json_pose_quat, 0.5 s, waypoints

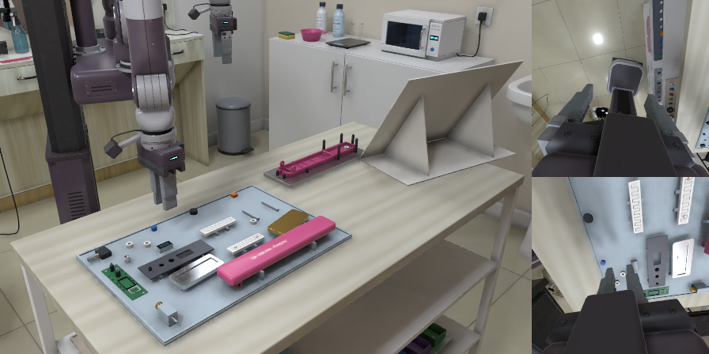R 39 -512 95, 1 1 -100, 39 -92 0, 23. L 332 107 236, 0 0 -100, 0 -100 0, 94. Base. Camera -70 -1414 572, 30 85 -43, 94 -34 0
{"right": {"position": [0.039, -0.512, 0.095], "rotation": [0.002, -0.980, -0.197, -0.007], "gripper": 0.023}, "left": {"position": [0.332, 0.107, 0.236], "rotation": [0.000, -1.000, 0.000, 0.001], "gripper": 0.094}, "base": [0.000, 0.000, 0.000]}

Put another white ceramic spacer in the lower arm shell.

{"right": {"position": [-0.001, -0.532, 0.055], "rotation": [0.000, -0.981, -0.193, 0.001]}, "base": [0.000, 0.000, 0.001]}
